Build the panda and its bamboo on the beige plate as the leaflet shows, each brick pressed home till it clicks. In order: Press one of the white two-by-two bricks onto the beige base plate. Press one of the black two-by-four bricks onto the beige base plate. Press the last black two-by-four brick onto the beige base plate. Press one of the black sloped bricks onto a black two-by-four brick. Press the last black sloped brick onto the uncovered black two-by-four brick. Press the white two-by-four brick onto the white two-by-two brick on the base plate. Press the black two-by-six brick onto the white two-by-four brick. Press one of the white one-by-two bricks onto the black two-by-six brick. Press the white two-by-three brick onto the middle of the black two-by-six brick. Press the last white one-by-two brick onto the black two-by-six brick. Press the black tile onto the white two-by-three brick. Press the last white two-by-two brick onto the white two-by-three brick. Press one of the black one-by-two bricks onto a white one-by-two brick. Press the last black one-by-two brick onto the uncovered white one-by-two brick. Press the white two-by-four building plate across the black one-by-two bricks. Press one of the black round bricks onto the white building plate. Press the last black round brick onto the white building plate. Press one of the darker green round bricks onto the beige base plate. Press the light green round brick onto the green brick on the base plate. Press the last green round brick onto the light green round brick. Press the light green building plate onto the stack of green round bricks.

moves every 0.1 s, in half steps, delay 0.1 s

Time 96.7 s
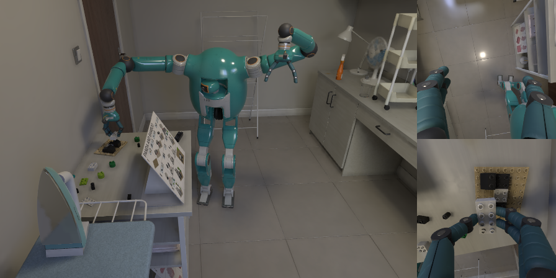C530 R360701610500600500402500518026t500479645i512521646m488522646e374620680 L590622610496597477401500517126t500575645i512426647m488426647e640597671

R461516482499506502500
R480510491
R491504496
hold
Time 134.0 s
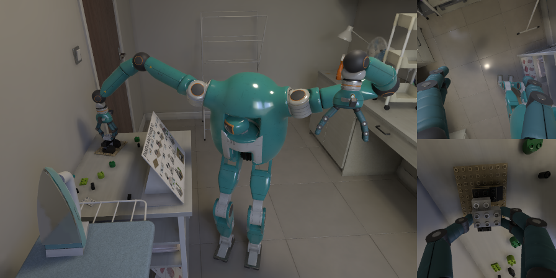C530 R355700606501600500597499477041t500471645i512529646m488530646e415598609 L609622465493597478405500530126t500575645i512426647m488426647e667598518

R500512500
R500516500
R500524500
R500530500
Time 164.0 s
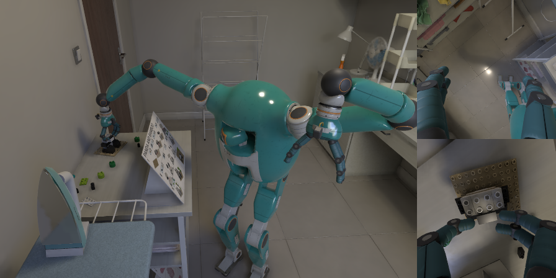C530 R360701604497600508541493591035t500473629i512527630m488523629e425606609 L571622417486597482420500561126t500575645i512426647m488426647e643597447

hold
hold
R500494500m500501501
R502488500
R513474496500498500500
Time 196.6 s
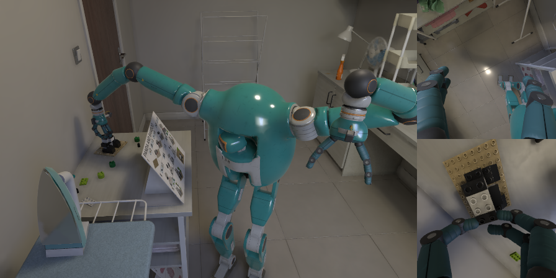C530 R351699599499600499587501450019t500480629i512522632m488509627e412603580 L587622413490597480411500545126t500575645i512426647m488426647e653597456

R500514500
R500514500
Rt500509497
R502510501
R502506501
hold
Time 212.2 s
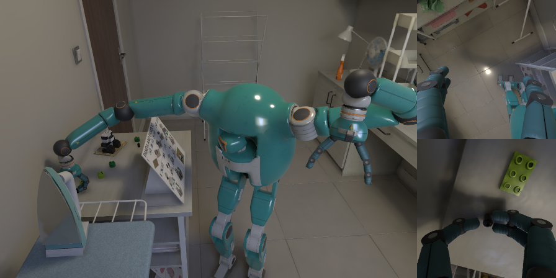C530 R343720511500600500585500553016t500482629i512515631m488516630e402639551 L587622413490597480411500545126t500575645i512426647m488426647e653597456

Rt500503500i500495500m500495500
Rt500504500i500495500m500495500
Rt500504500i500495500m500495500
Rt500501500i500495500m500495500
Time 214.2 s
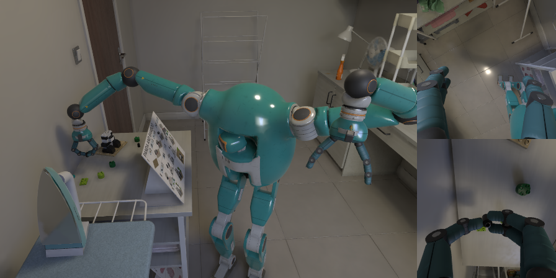C530 R347695558500600500599500513006t500487629i512509631m488510631e410603576 L587622413490597480411500545126t500575645i512426647m488426647e653596456

R507474614501532498500
R507478614501532498500
R507482614500530500500
R506486611500524500500
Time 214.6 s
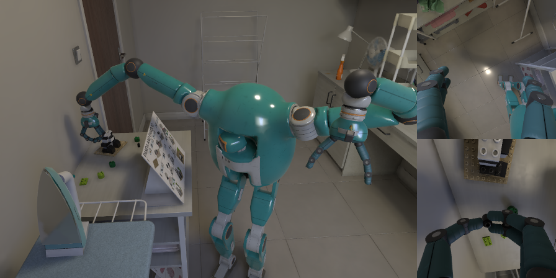C530 R348690579500600500600500492006t500487629i512509631m488510631e413597578 L587622413490597480411500545126t500575645i512426647m488426647e653596456

R505488602500520500500
R505496575500514500500
R504504547500508500500
R502506526
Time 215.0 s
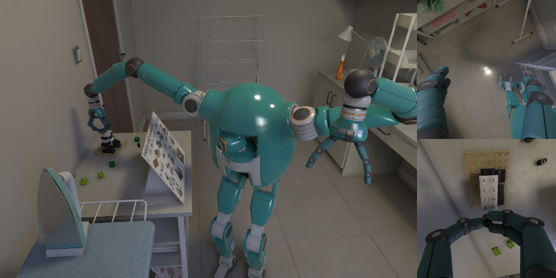C530 R350688599500600500598500478006t500487629i512509631m488510631e414598580 L587622413490597480411500545126t500575645i512426647m488426647e653596456

R502504513
hold
hold
hold
hold
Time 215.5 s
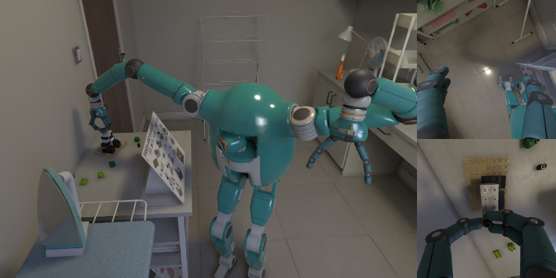C530 R350689601500600500598500478006t500487629i512509631m488510631e414598580 L587622413490597480411500545126t500575645i512426647m488426647e653596456

hold
hold
Rt500504499i500495497m500494497
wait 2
R498506499499500489500
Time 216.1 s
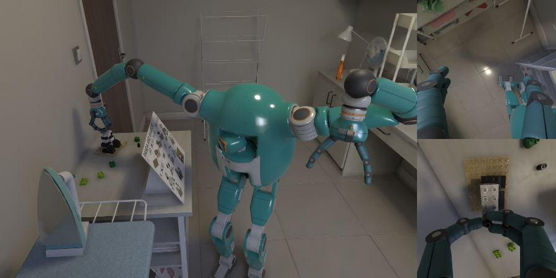C530 R350689601500600500598500478006t500486629i512509631m488509631e414598580 L587622413490597480411500545126t500575645i512426647m488426647e653596456

R496510499498500480500
R498514499
R498510499499500496500
R503506499
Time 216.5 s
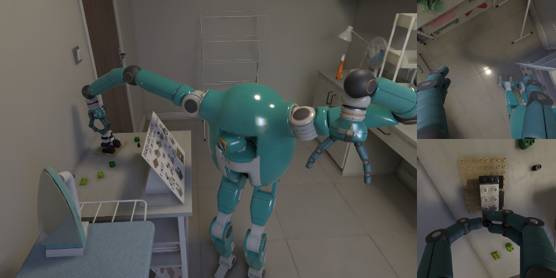C530 R350691601509600499597491478006t500486629i512509631m488509631e411606579 L586622413490597480411500545126t500575645i512426647m488426647e653597456

R501508498
R500512500
R500516500
R500516500
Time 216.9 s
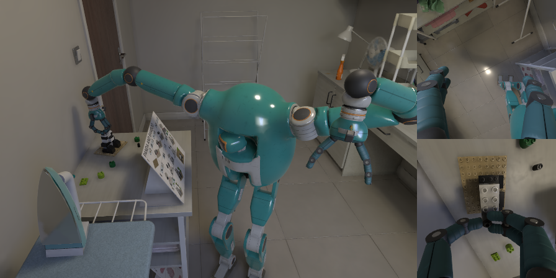C530 R350692601509600499597491478006t500486629i512509630m488509630e410607579 L587622413490597480411500545126t500575645i512426647m488426647e653596456

R500512500
hold
hold
R500510500
R500508500
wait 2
R500504500t500502500i500498499m500497499
R500502500t500501500i500499500m500499500
Rt500498500i500502500m500502500
R500502500t500497500i500503500m500503500
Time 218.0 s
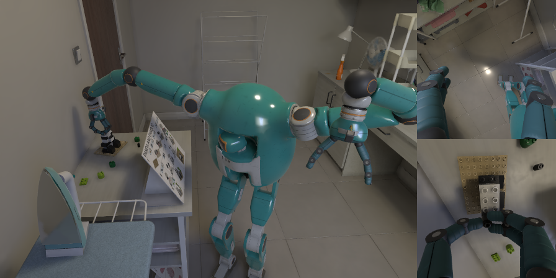C530 R350693601509600499597491478007t500486629i512510630m488510631e410607579 L587622413490597480411500545126t500575645i512426647m488426647e653597456

R500498500t500495500i500504500m500504500
R500492500i500504500m500504500
R504472495t500499500i500505500m500504500
R511456485500498500500m500503500
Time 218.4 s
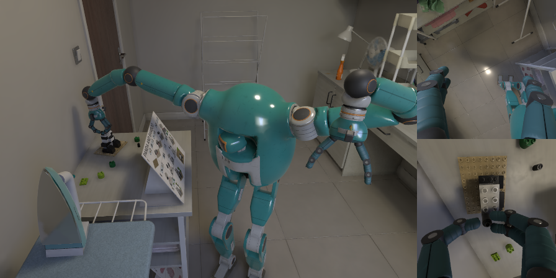C530 R350692601509600499597491478015t500481629i512513630m488514631e410607579 L586622413490597480411500545126t500575645i512426647m488426647e653597456

R532460460498482499500
R555478434498464499500e542420507
R566494418497450501500
R569502417495440503500
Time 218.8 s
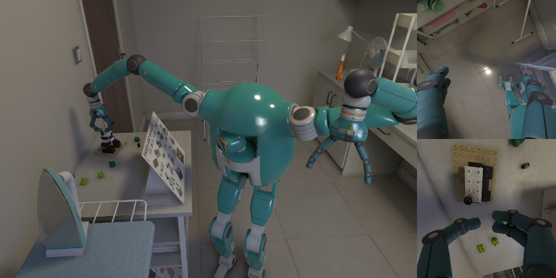C530 R358685590509600500600491496017t500482629i512516630m488516631e416594580 L587622413490597480411500545126t500575645i512426647m488426647e653597456

R566512420496436501500
R562516425496436501500
R558520431495436503500
R556524432495434503500
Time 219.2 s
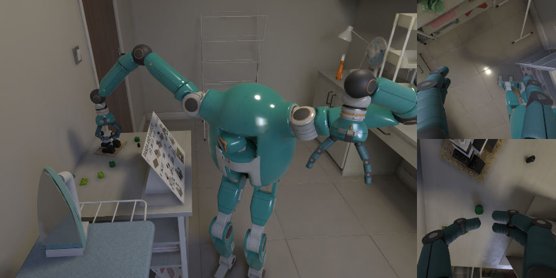C530 R372688573507600501590493542017t500482629i512517630m488516631e423583580 L587622413490597480411500545126t500575645i512426647m488426647e653597456

R556530432497434503500
R555534434497436503500
R558540432496436505500
R561544429494438504500
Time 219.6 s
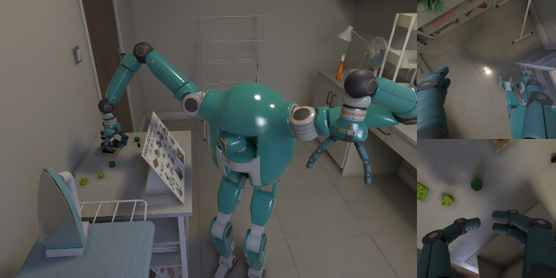C530 R383694559504600502560496580017t500482629i512517630m488516631e425580579 L587622413490597480411500545126t500575645i512426647m488426647e653597456

R559546429496444505500
R554548436497454503500e476524484
R541546452497472501500e474530489
R522538471497486501500
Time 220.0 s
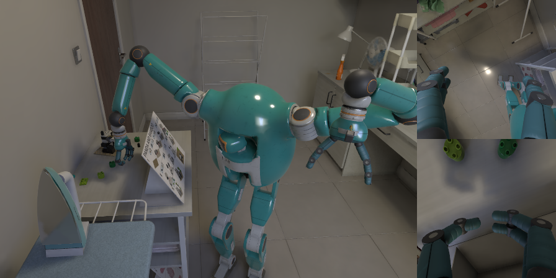C530 R396706543501600500524500597017t500482629i512517630m488516631e420585575 L587622413490597480411500545126t500575645i512426647m488426647e653597456

R508522488
hold
hold
hold
R499500502 B496498500
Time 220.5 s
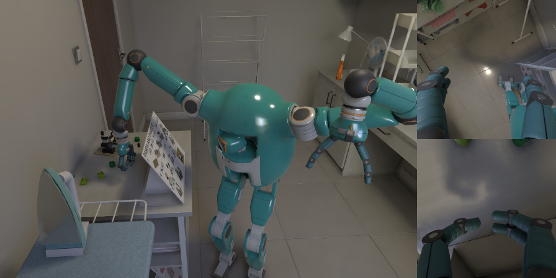C530 R397709541500600500522500598017t500482629i512517630m488516631e418587574 L587622413490597480411500545126t500575645i512426647m488426647e653597456

B486494500
B472487500
B460481500
B452478500
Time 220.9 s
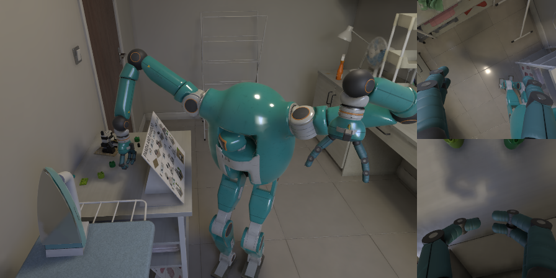C530 R397709550500600500522500598017t500482629i512517630m488516631e418587586 L587622420490597480411500545126t500575645i512426647m488426647e653597467

B450477500
B454479500
B464484500
B477490500
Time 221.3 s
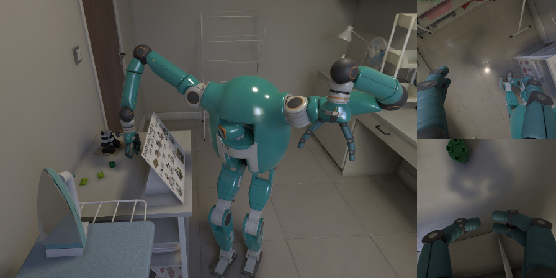C530 R398709571500600499522501598017t500482629i512517630m488516631e419587603 L588622442490597479411500545126t500575645i512426647m488426647e654597485

B490495500
B491494500
B482488500
B468479499
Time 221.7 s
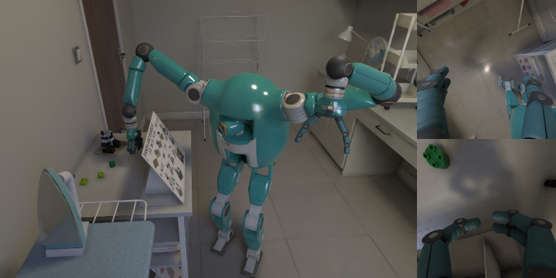C530 R398709579500600500522500598017t500482629i512517630m488516631e419587614 L588623449490597480411500545126t500575645i512426647m488426647e653597496

B458473499
B454470499
B456471500
B463475500
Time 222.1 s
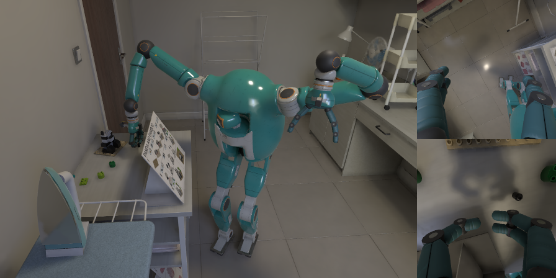C530 R396709599500600499522501598017t500482629i512517630m488516631e417587631 L585621469490597480411500546126t500575645i512426647m488426647e651597512

B473483499
B486492499
hold
R502498492502500501500
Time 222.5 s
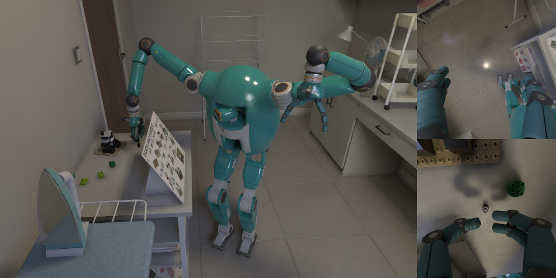C530 R394709614500600499522501597017t500482629i512517630m488516631e416587646 L583621485490597479411501546126t500575645i512426647m488426647e650597527

hold
hold
hold
hold
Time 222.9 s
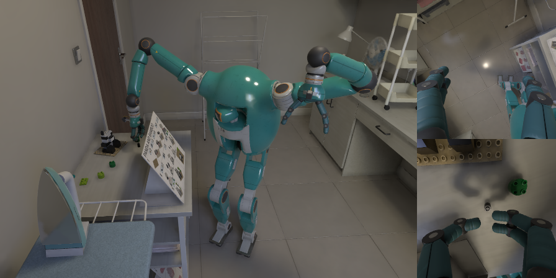C530 R395709612500600500522500598017t500482629i512517630m488516631e416587645 L584622483490597480411500546126t500575645i512426647m488426647e650597526

hold
hold
hold
R496526501t500499500i500501500m500501500
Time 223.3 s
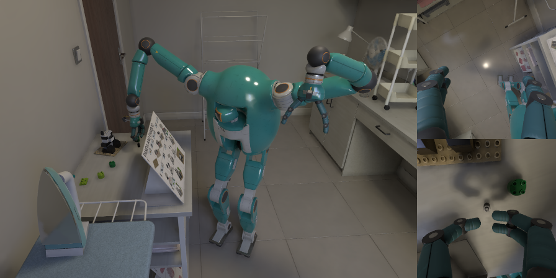C530 R395709613500600500522500598017t500482629i512517630m488516631e416587645 L584622483490597480411500546126t500575645i512426647m488426647e650597526

R494550498t500498500i500502500m500502500
R494558498m500502500
R496548499
R500528500
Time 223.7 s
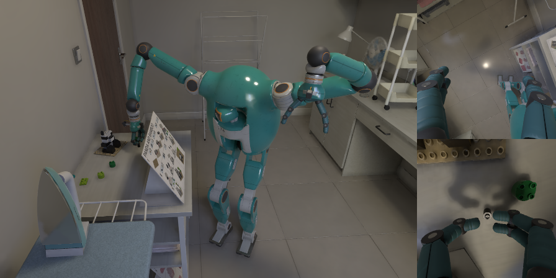C530 R394718612500600500522500598020t500481629i512518630m488518631e410597645 L583622483490597480411500546126t500575645i512426647m488426647e650597526

hold
R498500499
hold
R500500500t500505500i500496500m500496500
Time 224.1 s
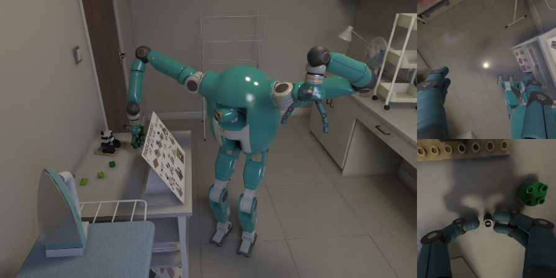C530 R394721612500600500522500598021t500480629i512518630m488518631e410598645 L584622483490597480411500546126t500575645i512426647m488426647e650597526

Rt500506500i500495500m500495500
Ri500495500m500495500
Rt500503500i500495500m500495500
Rt500503500i500495500m500495500
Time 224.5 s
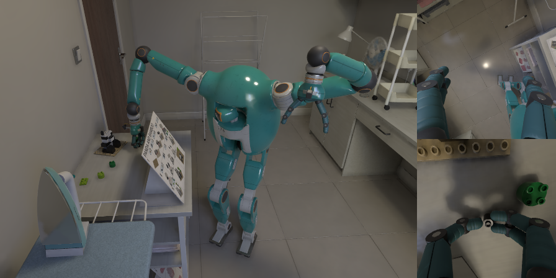C530 R394721612500600500522500598010t500486629i512513631m488513631e410598645 L584622483490597480411500546126t500575645i512426647m488426647e650597526

Ri500495500m500495500
Rt500498500i500501500m500495500
Rt500501499i500498499m500499499
Rt500503498i500497498m500498498
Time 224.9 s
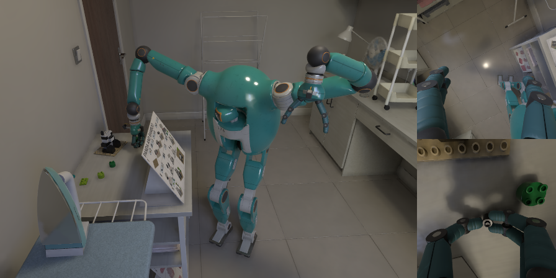C530 R394720612500600500522500598008t500485630i512512631m488510631e410598645 L584622483490597480411500546126t500575645i512426647m488426647e650597526

Rm500500498
R497496501m500499498
R494474500500502500500
R484450499500508500500t500504499i500496499m500497499
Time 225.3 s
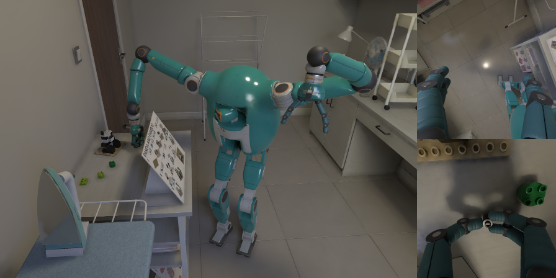C530 R393720613500600500522500597007t500487629i512511631m488511630e410597645 L584622483490597480411500546126t500575645i512426647m488426647e650597526

R466426500500520500500i500496498
R448414500500534500500
R437408499501546498500
R430412501501554498500
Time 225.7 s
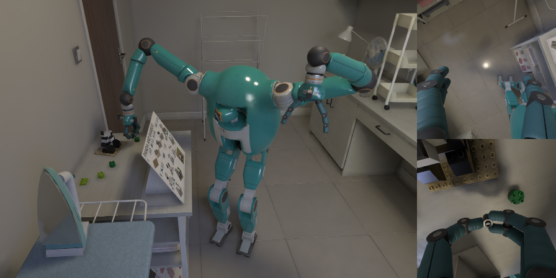C530 R385703612500600500540500592006t500488629i512511631m488510631e416587645 L584622483490597480411500546126t500575645i512426647m488426647e650597526

R420422500500556500500
R410436499500554500500
R402462498501548498500
R401488500501542498500
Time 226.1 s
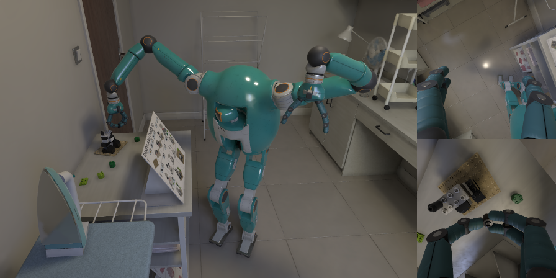C530 R364687612500600500576500565006t500488629i512511631m488510631e416587646 L584622483490597480411500546126t500575645i512426647m488426647e650597526

R424506501500528500500
R451512501501514503500t500504498i500495497m500496498
R477508501t500503498i500496497
R490504499
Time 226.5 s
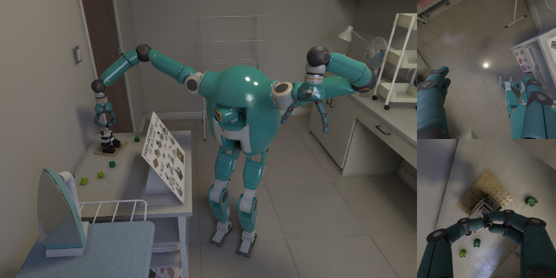C530 R353688613500600500584500554006t500488629i512511631m488510631e411596645 L584622483490597480411500546126t500575645i512426647m488426647e650597526

Ri500496498m500497499
R498502499
R500500500500502500500
R500500500
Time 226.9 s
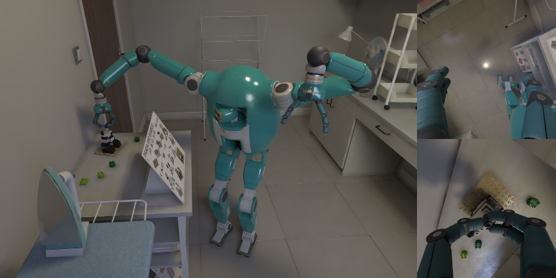C530 R352689613500600500584500554006t500487629i512511631m488510631e410597645 L584622483490597480411500546126t500575645i512426647m488426647e650597526

hold
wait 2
R499508497507498492500
R497516495511500485500
R497516495
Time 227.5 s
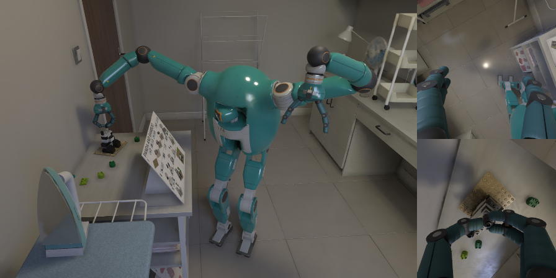C530 R352690612504600503584495554006t500487629i512511631m488510631e407603645 L584622483490597480411500546126t500575645i512426647m488426647e650597526

R499510497503500497500
R502506501
R502508501
R500512500
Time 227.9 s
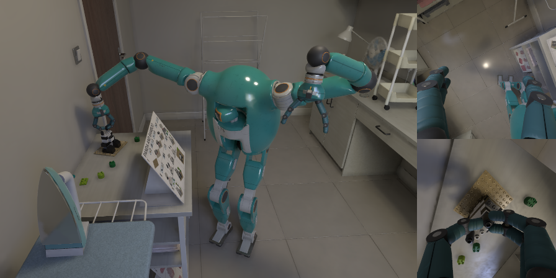C530 R352692612507600506584491553006t500487629i512511631m488510631e406606645 L584622483490597480411500546126t500575645i512426647m488426647e650597526

R500516500
R500516500
R500512500t500503499i500495497m500496498
Rt500504499i500494497m500496497
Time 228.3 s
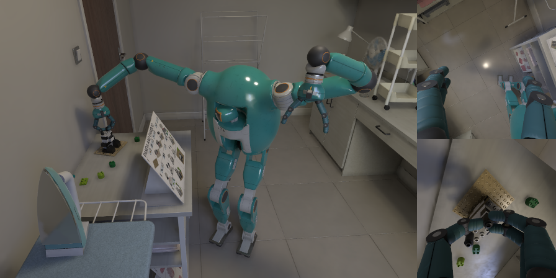C530 R352694612507600506584491554006t500488628i512511631m488510631e406607645 L584622483490597480411500546126t500575645i512426647m488426647e650597526

hold
R500506500m500496498
R500504500
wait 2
R500502500t500502500i500497499m500498499
R500500500t500500499i500499500m500499500
Rt500498500i500502500m500502500
Rt500497500i500503500m500503500
R499498502t500496501i500504500m500505500
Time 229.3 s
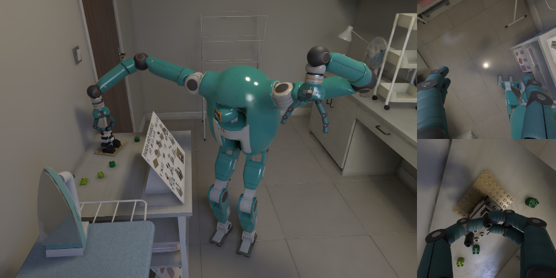C530 R352694612507600506584491554008t500486628i512512630m488510630e406607645 L584622483490597480411500546126t500575645i512426647m488426647e650597526

R499490502t500492501i500509500m500510500
R498470499t500486502i500514500m500515500
R502454492t500489501
R513454464t500493501
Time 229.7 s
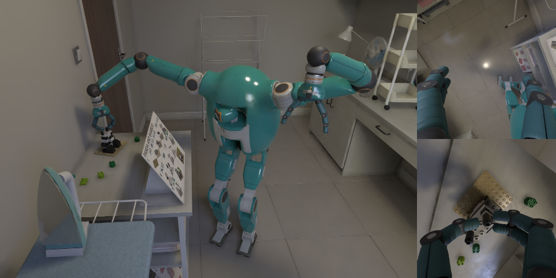C530 R352691612507600506584491553025t500478630i512520631m488520631e407605645 L584622483490597480411500546126t500575645i512426647m488426647e650597526

R525470435497498501500
R533502416497496501500
R536528408497496503500t500500499
R534546408497494503500
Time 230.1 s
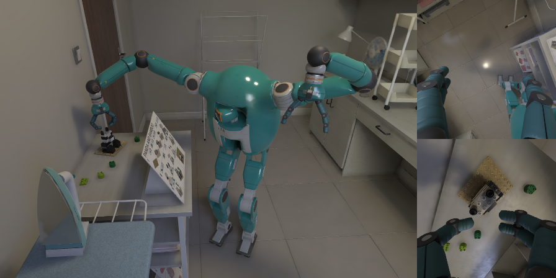C530 R356685600506600504583492555039t500471630i512527631m488527631e406605644 L584622483490597480411500546126t500575645i512426647m488426647e650597526

R532554414496494505500
R531562417496494505500
R529566421496494505500
R529568428497494503500
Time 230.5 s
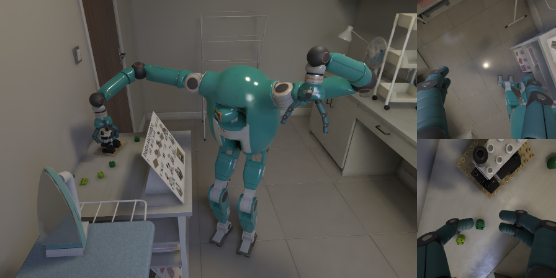C530 R364698579502600502581497559039t500471629i512527631m488527631e401624637 L584622483490597480411500546126t500575645i512426647m488426647e650597526

R527564435497496503500
R518550451497496503500
R512534468
R508518482
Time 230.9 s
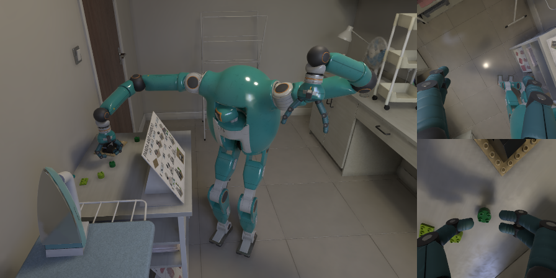C530 R368711566500600500579500562039t500471629i512528631m488527631e400635631 L584622483490597480411500546126t500575645i512426647m488426647e650597526

R503508490
R501504498
hold
hold
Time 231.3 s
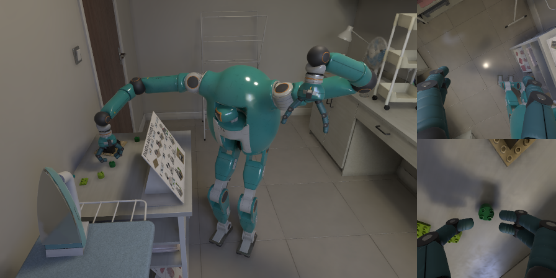C530 R369713565500600500579500562039t500471629i512528631m488527631e400636630 L584622483490597480411500546126t500575645i512426647m488426647e650597526

hold
R498516499
R499534497500498500500
R498540499
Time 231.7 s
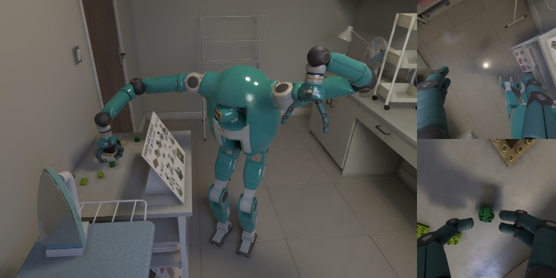C530 R369715565500600500579500562039t500471629i512528631m488527631e400637630 L584622483490597480411500546126t500575645i512426647m488426647e650597526

R500534500
R500520500
hold
hold
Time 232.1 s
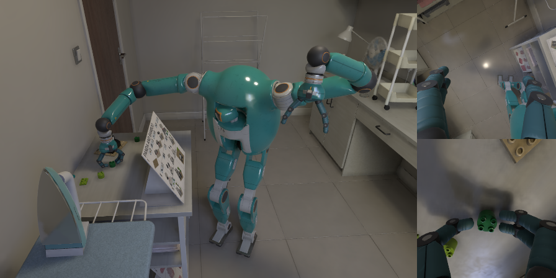C530 R369721564500600500578500562039t500471629i512528631m488527631e400641628 L584622483490597480411500546126t500575645i512426647m488426647e650597526

hold
Rt500509500i500492500m500492500
Rt500512500i500488500m500488500
Rt500511500i500488500m500488500
Rt500502500i500496500m500496500
Rt500500497i500498497m500497497
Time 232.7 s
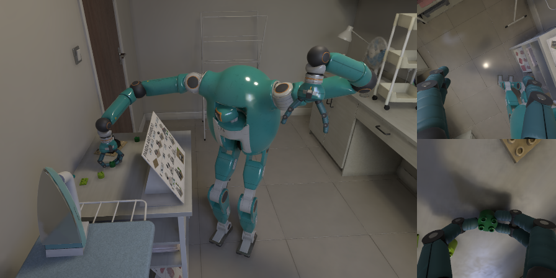C530 R369720565500600500578500562024t500479630i512520632m488520632e400641628 L584622483490597480411500546126t500575645i512426647m488426647e650597526

Rt500505495i500494495m500493495
R500502500t500510493i500491494m500491494
Rt500510495i500492496m500492496
R501488504t500512495i500489496m500489496
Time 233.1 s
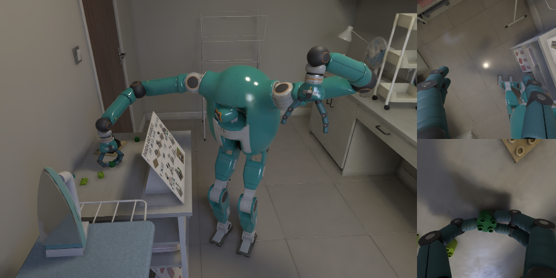C530 R369721565500600500578500562024t500478628i512519630m488519630e400641628 L584622483490597480411500546126t500575645i512426647m488426647e650597526

R501466511
R502450532
R507448565m500489495e505418556
R509454591
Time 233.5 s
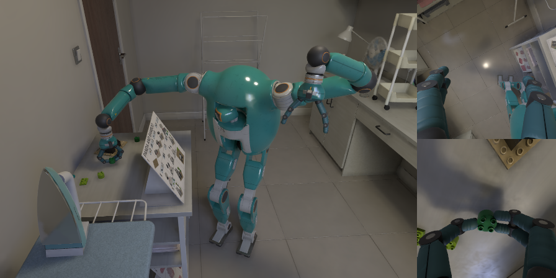C530 R369713569500600500578500562024t500478628i512519631m488519631e400630636 L584622483490597480411500546126t500575645i512426647m488426647e650597526

R511460602500502500500
R513464603500508500500
R513466603501518498500
R511466604501526498500
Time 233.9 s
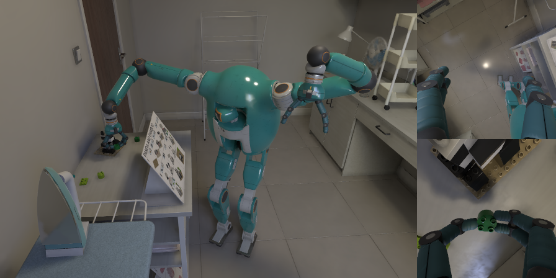C530 R372706588499600500580501560024t500478628i512519631m488519631e405610644 L584622483490597480411500546126t500575645i512426647m488426647e650597526

R509466604500532500500e548398501
R505464602500534500500
R499462601499536497500
R478476589501538498500
